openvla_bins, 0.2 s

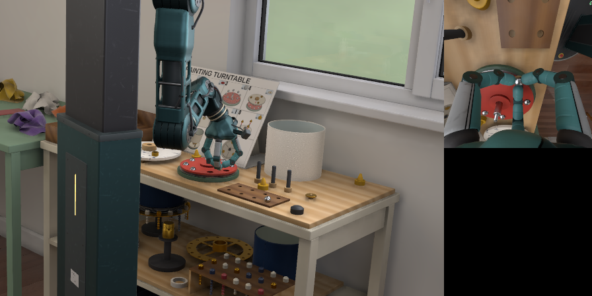R -7 59 2171, -5 97 25, -94 4 -34, 13, tips 0 -14 136, 14 8 137, -13 8 136. Base. Camera 1449, 6 -97 -25

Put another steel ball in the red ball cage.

113 130 140 128 128 128 0 128 128 128 128 128 128 128 128 128 128 128 128
